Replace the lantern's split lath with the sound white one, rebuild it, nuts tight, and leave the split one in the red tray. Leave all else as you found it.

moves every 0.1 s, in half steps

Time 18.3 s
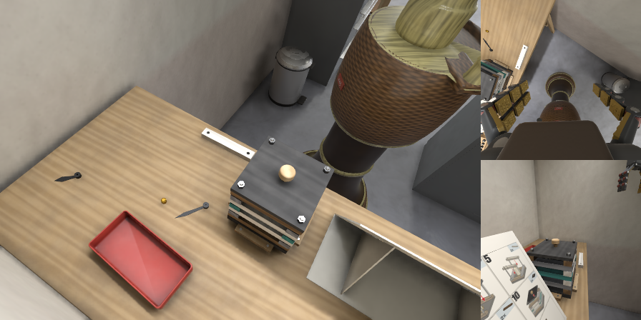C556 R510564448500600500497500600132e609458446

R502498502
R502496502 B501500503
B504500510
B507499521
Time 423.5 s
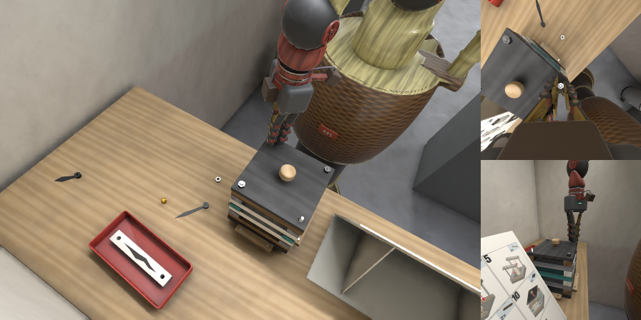C556 R526621355500600500488500599011e571467396

R502498502498622500500
R502498502500622500500
R502498502500622500500
R502498502500622502500
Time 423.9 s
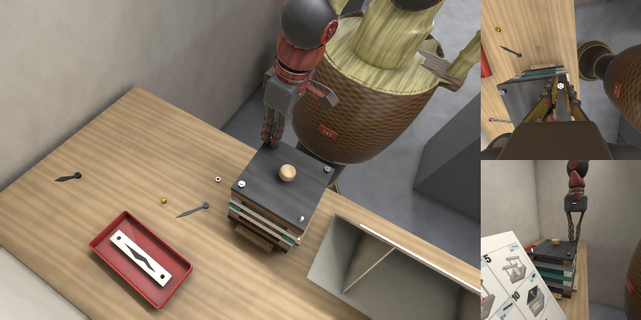C556 R526621355500600500568500573011e571467396

R502498502500622502500
R502498502500620500500
R500498502498620500500
R500498502498622502500
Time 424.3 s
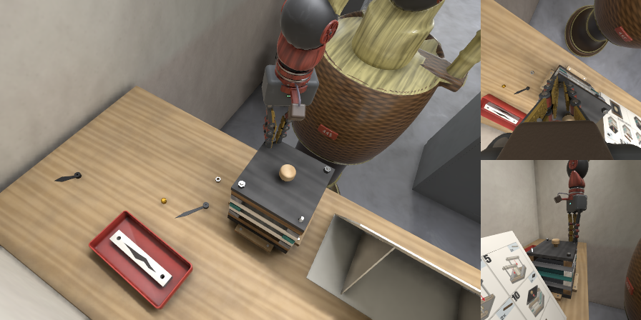C556 R526621355500600500600500496011e571467396

R500498502500614502510
R501498504500574500508
hold
hold
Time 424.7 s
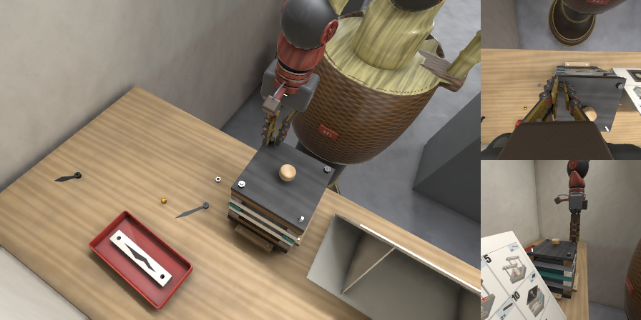C556 R526621355500600500589500454012e571467396

hold
hold
R500498500500500500500
hold
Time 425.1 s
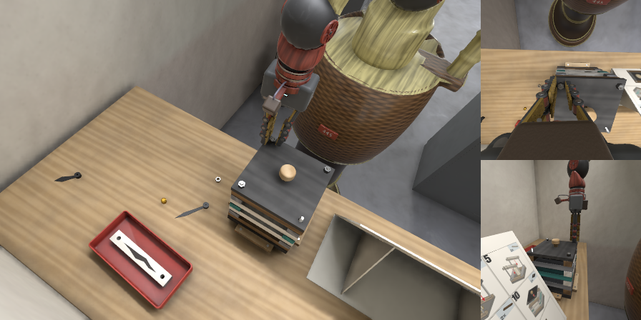C556 R526621355500600500589500454019e571467396

hold
R500496502
hold
R501496504500492500500
R501498504500450500500
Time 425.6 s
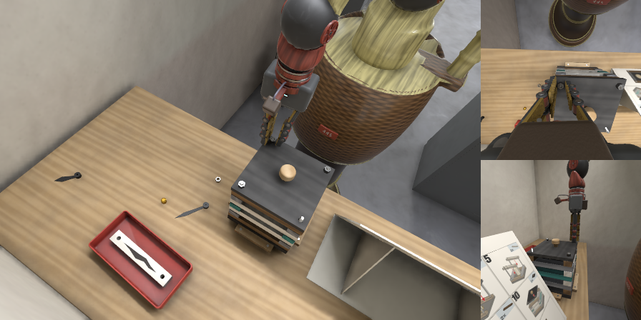C556 R526621355500600500590500456019e571467396

R500498502500404500500
R502498502500380500500
R502496502500376500500
R500496502500374500500
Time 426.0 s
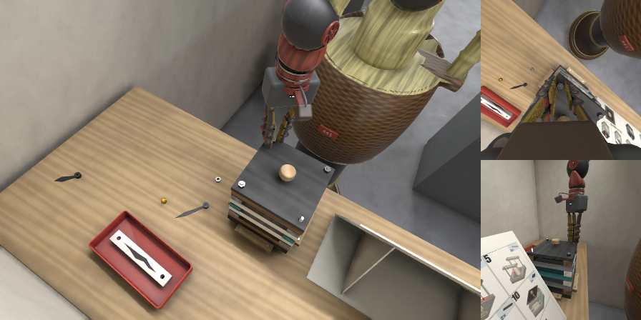C556 R527621355500600500595500530019e572467396

R500496502500374498500
R500498502500374498500
R500498502500374498500
R501498504500376500500
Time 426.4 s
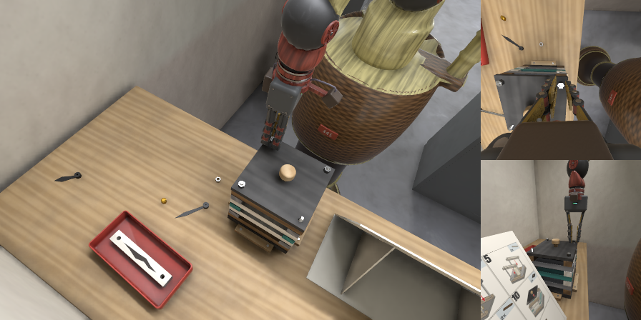C556 R526621355500600500536500593019e571467396

R501496504500376500500
R501496504500374500500
R500498502500374498500
R500498502500374498500
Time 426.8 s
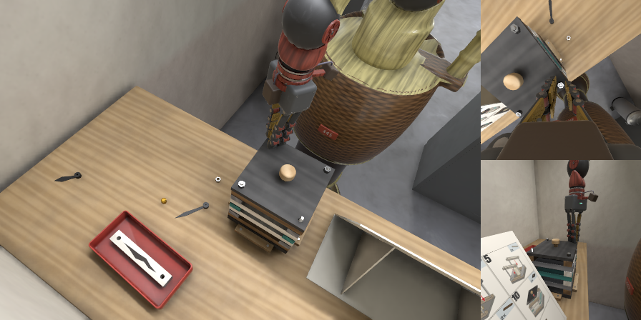C556 R527621355500600500450500586019e571467396

R500498502500374500500
R500496502500374500500
R502498502500376500500
R500498502500376500500
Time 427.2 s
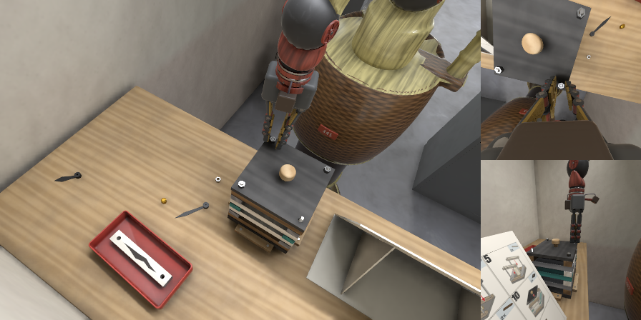C556 R526621355500600500401500515019e571467396

R500498502500374500500
R500496502500374498500
R500496502500374498500
R500496502500374500500
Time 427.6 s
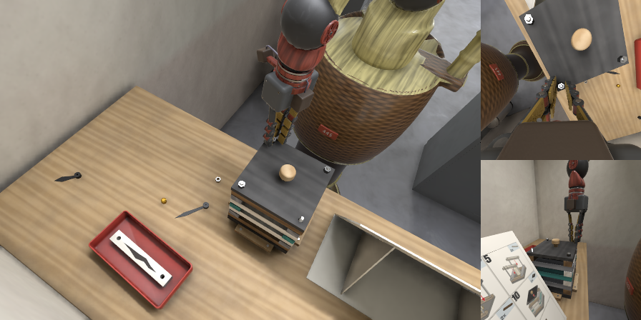C556 R526621355500600500427500432019e571467396

R501498504500378500489
R503498504500392500500
R500498502500412500500
R500496502498446500500
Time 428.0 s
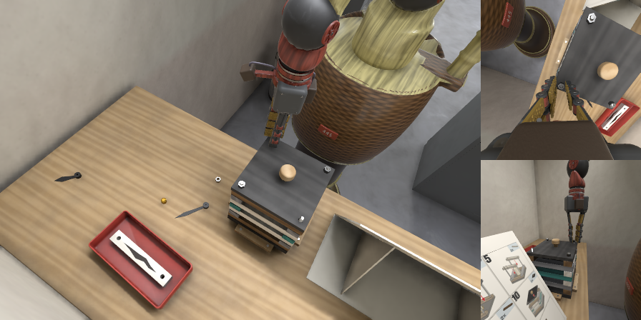C556 R526621355500600500495500400019e571467396

R500496502
hold
hold
hold
R500498502500500500495
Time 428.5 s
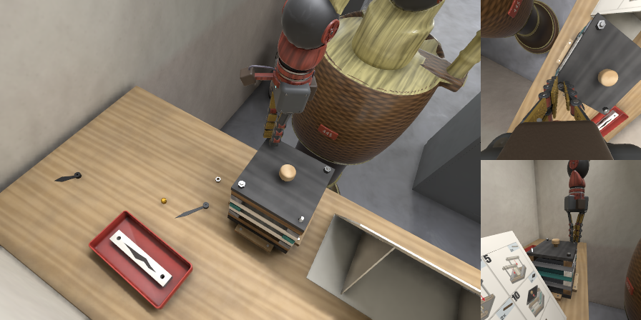C556 R526621355500600500505500400012e571467396

hold
hold
R500498502500548500500
R500498502500598500500
R501498504500620500500
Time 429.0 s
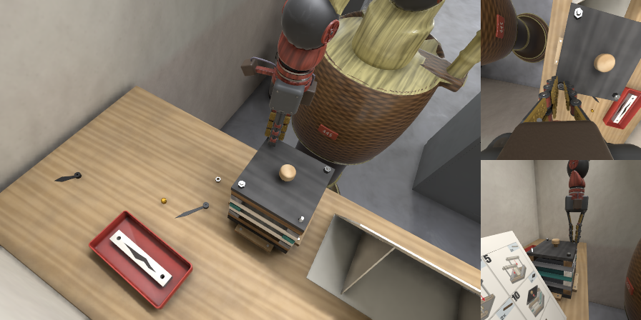C556 R526621355500600500462500408012e571467396

R501498504500622500500
R501498504500622500500
R501498504500622500500
R503498504500622500500
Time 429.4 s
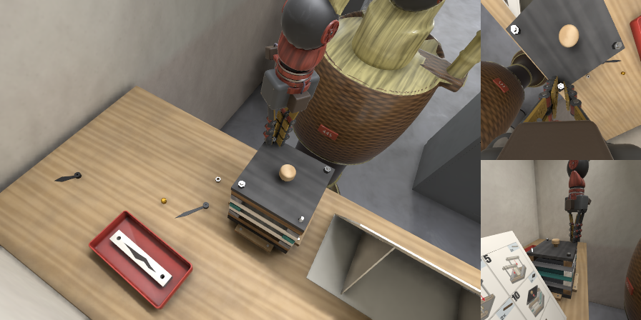C556 R526621355500600500405500470012e571467396

R503498504500622500500
R503498504500622500500
R503498504500622500500
R503498504500622500500
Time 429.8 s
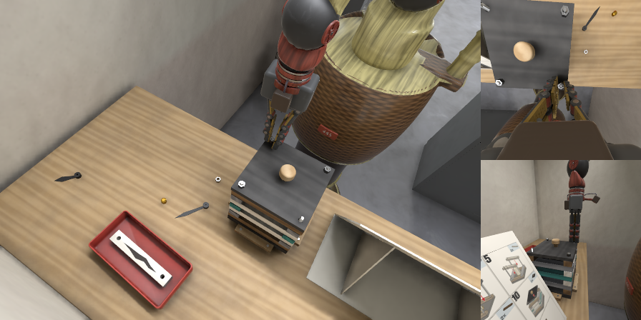C556 R526621355499600500416500554012e571467396

R503498504500622500500
R503498504500622500500
R503498504500622500500
R503498504500622500500
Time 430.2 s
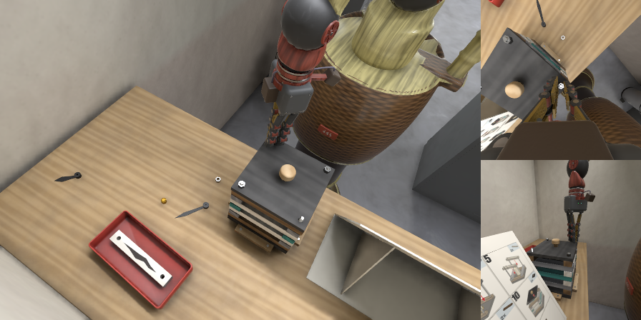C556 R526621355500600500487500599012e571467396

R503498504500622500500
R503498504500622500500
R503498504500622500500
R502498502500622500500
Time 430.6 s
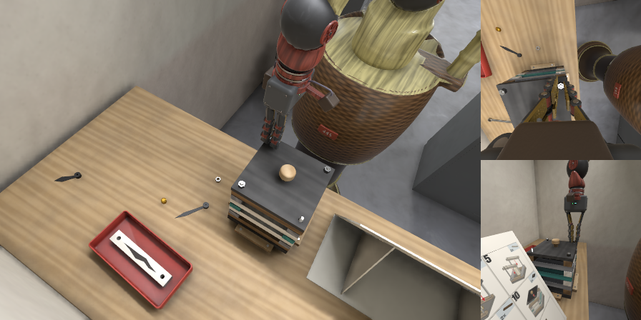C556 R526621355500600500567500574012e571467396

R502498502500622500500
R502498502500622502500
R502498502500622502500
R502498502500622502500
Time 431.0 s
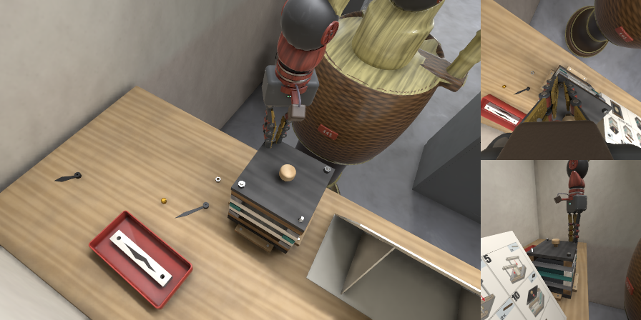C556 R526621355500600500600500496012e571467396

R502498502498614500510
R502498502498574500507
R502498502500530500500
hold
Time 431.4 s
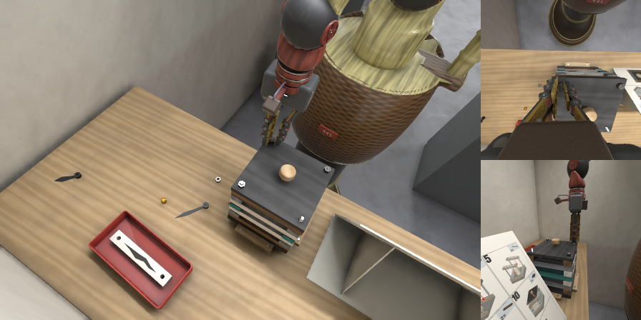C556 R526621355500600500588500453013e571467396

hold
hold
R500496502
hold
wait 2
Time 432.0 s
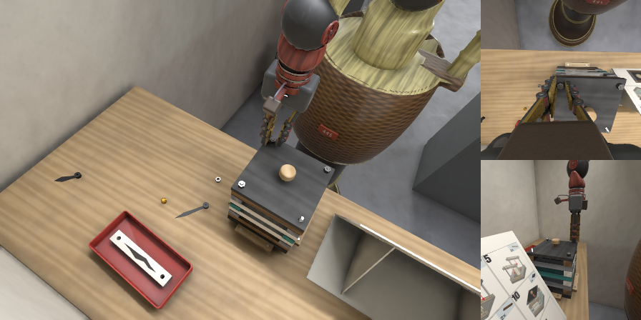C556 R527621355500600500589500454020e571467396

R500498502500450500500
R500498502500400500500
R500496502500376500500
R501496504500374498500
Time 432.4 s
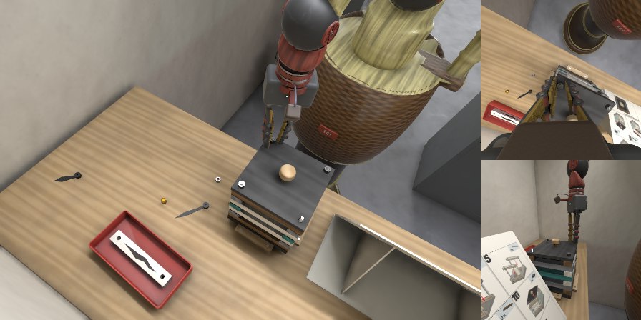C556 R526621355500600500600500508020e571467396

R501496504500374498500
R500498502500374498500
R500498502498374500500
R500498502500374500500
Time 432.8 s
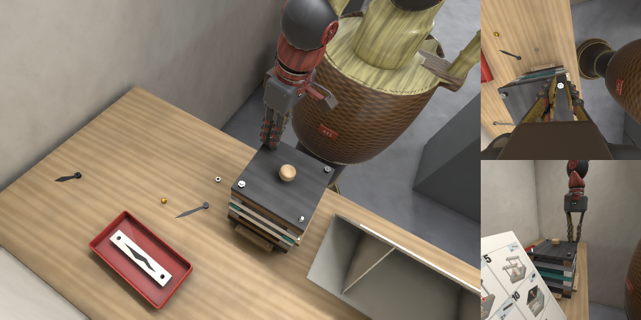C556 R526621355500600500556500583020e571467396

R501496504500376500500
R500496502500376498500
R500498502500374498500
R500498502500374500500
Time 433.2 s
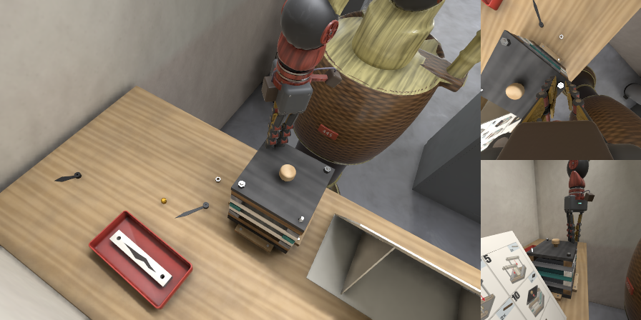C556 R526621355500600500470500595020e571467396

R500498502500374500500
R500496502500374500500
R500498502500374500500
R500498502500376500500
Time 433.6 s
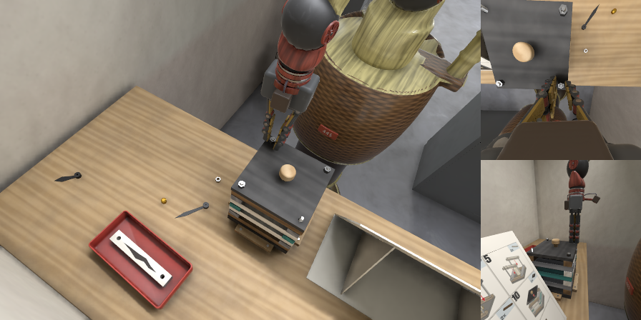C556 R526621355500600500407500536020e571467396

R503498504500376498500
R502496502500374498500
R500496502500374500500
R500496502500374500500
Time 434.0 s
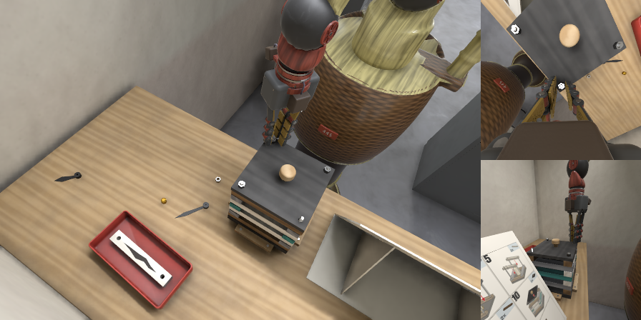C556 R526621355500600500414500450020e571467396

R500498502500374500500
R500498502500378500489
R500498502500392500500
R500496502500412498500
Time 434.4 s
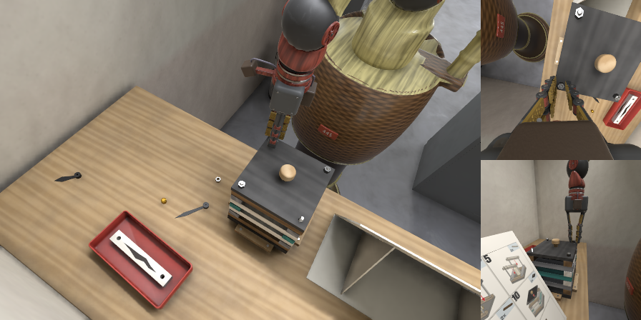C556 R526621355500600500481500402020e571467396

R501496504500446498500
hold
hold
hold
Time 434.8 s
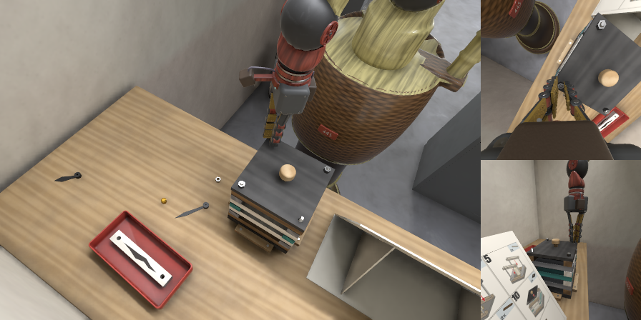C556 R526621355500600500505500400013e571467396

hold
R501498504498500500495
hold
hold
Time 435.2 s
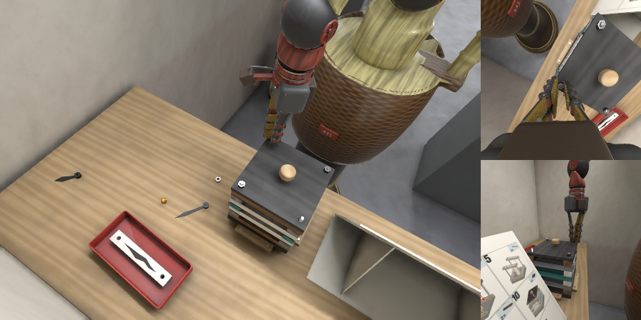C556 R526621355500600499505499400012e571467396

R500498502502548500500
R500498502502598500500
R500498502500622500500
R501498504500622502500
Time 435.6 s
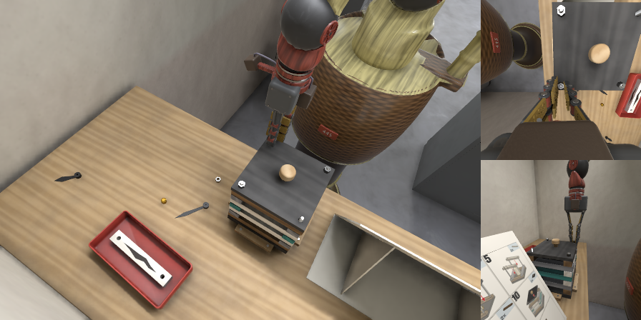C556 R526621355500600500443500418012e571467396

R501498504500622502500
R501498504500622500500
R501498504500622500500
R503498504500622500500
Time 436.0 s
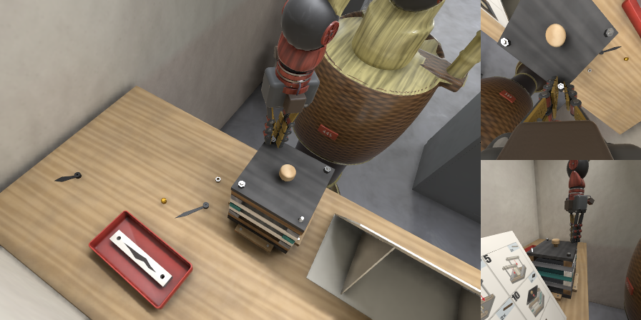C556 R526621355499600500400499491012e571467396

R503498504500622500500
R503498504500622500500
R503498504500622500500
R503498504500622500500
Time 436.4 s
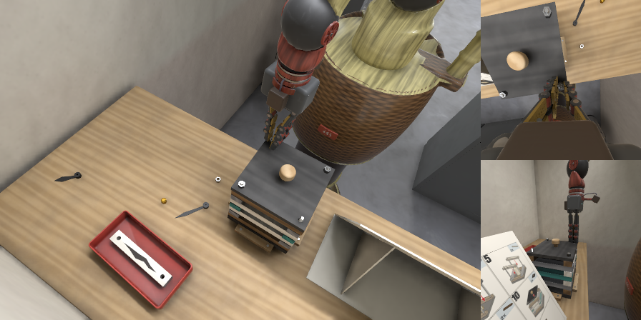C556 R526621355499600500429500571012e571467396

R503498504500622500500
R503498504500622500500
R503498504500622500500
R503498504500622500500
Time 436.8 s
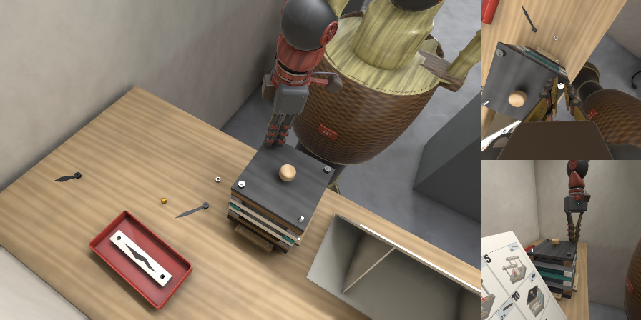C556 R526621355500600500509500600012e571467396

R503498504500622500500
R503498504500622500500
R502498502500622500500
R502498502500622502500
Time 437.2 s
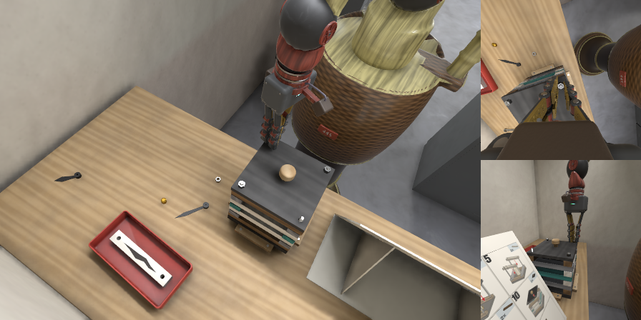C556 R526621355500600500582500557012e571467396

R502498502500622502500
R502498502500622502500
R502498502498622500500
R502498502498614500510
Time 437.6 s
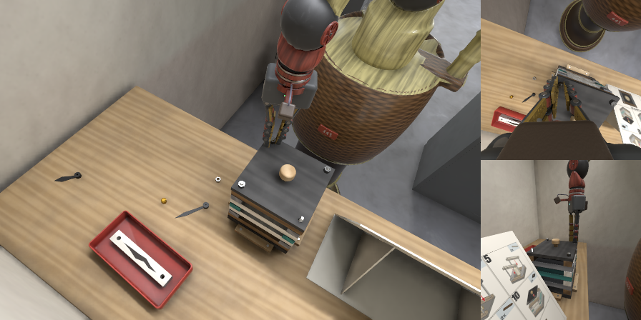C556 R526621355500600500597500475012e571467396

R502498502500574500507
hold
R502496502500504500500
hold
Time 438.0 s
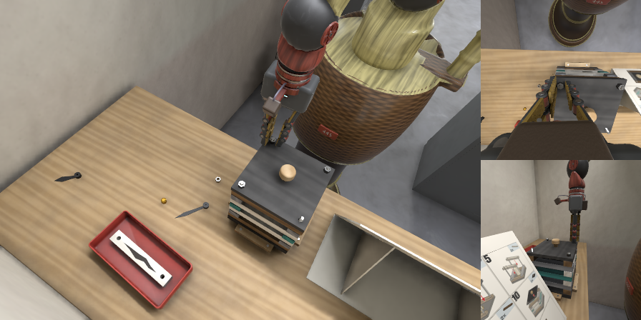C556 R527621355500600500589500454020e571467396

R500496502
R500498502500500500500
hold
hold
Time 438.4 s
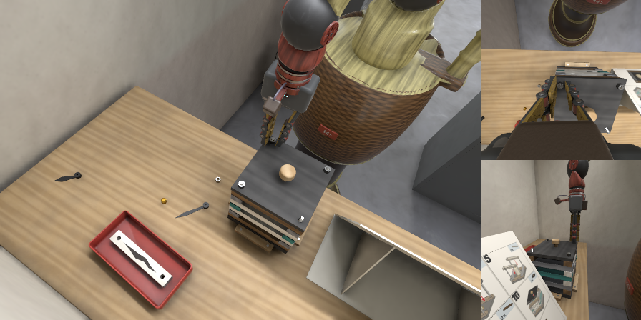C556 R527621355500600500589500454020e571467396

hold
R501496504500450500500
R501496504500400500500
R500498502500376500500
